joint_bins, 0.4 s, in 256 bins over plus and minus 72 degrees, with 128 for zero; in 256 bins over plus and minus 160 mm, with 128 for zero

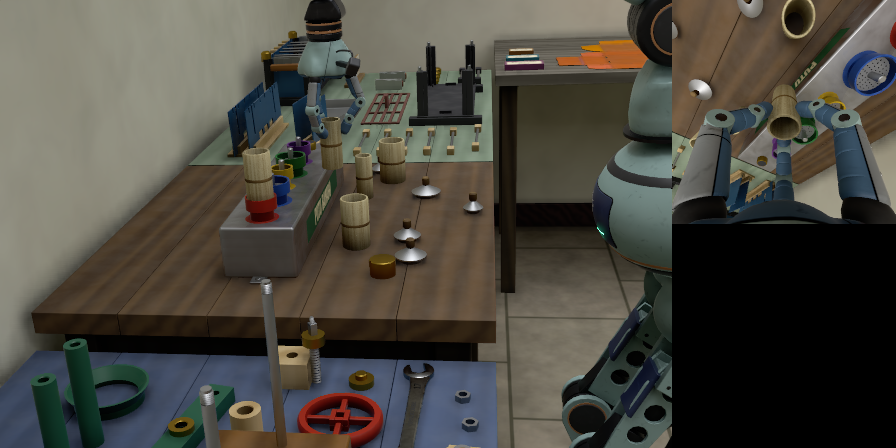R joints 0 29 93 0 52 -9, 522 0 981, 0 0 -100, 99 15 0, 30, tips 0 -23 146, 20 12 146, -20 11 146. Torso joints 288. Base. Camera 252 1434 1352, 17 -92 -35, -98 -16 -6

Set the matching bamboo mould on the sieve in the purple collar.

140 137 100 130 147 102 27 128 128 128 128 128 128 128 128 128 128 128 128 128
